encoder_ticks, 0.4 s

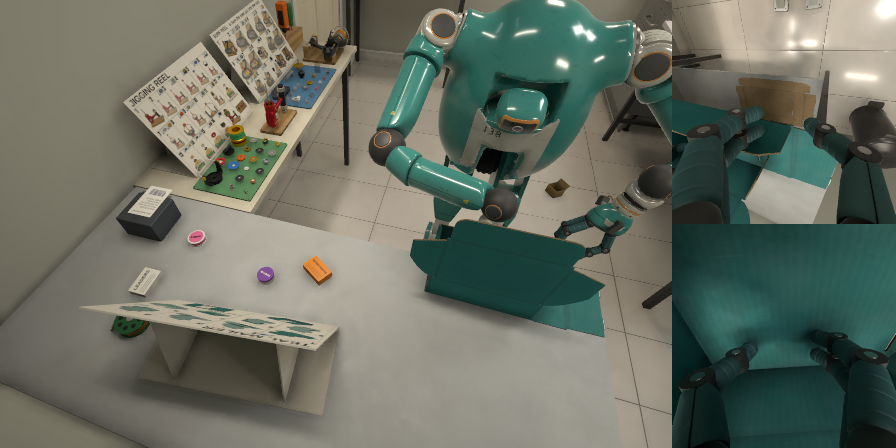R joints 65 25 -60 89 49 -88 -21, 482 -15 801, 21 3 -98, 0 100 3, 58, tips 0 -38 146, 12 36 146, -12 37 147. L joints 15 51 -17 132 60 -87 -43, 330 207 832, 17 -33 -93, 6 94 -33, 44, tips 0 31 145, 12 -30 147, -12 -30 147. Torso joints 479. Base. Camera 1007 -166 1580, -60 -23 -77, -32 95 -4
2787,2331,1362,3058,2608,1049,1814,58,0,-38,146,12,36,146,-12,37,147,2221,2632,1859,3551,2728,1055,1560,44,0,31,145,12,-30,147,-12,-30,147,479,0,0,2048

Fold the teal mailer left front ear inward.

2783,2324,1351,3044,2598,1056,1815,67,0,-40,146,12,50,148,-12,38,147,2251,2622,1847,3494,2672,1117,1508,44,0,31,145,12,-31,147,-12,-31,147,478,0,0,2048
